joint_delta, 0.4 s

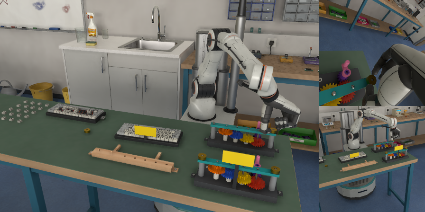R joints -28 24 78 1 107 -146, 479 365 944, 2 2 -100, -70 71 -1, 17, tips 24 40 155, 24 94 157, 9 62 105, -14 57 93, -30 56 84. Torso joints 361. Base. Camera 1560 249 1513, -86 -30 -41, -32 95 0

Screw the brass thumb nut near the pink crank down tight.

R479574394363682299499t500500500i500500500m500500500r500500500l501500499 B500500500
